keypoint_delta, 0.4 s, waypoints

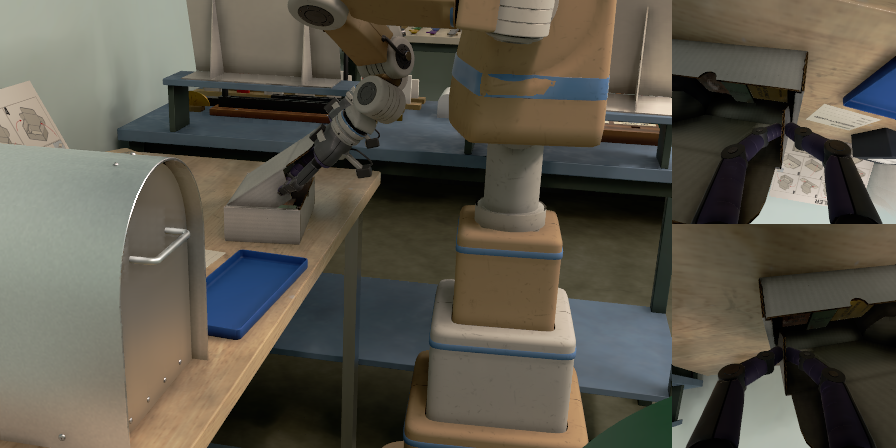R -61 479 1736, -70 71 -7, -10 -20 -97, 0, tips 0 -7 145, 0 7 146. L -81 476 1550, -67 71 21, -9 20 -98, 0, tips 0 8 145, 0 -8 146. Base. Camera 580, 1 33 94, 100 -2 0

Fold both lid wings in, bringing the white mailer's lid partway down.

R499500500502501503502500494t500514493i500480488 L499501500500503487503498514t500509500i500493500 B500500501
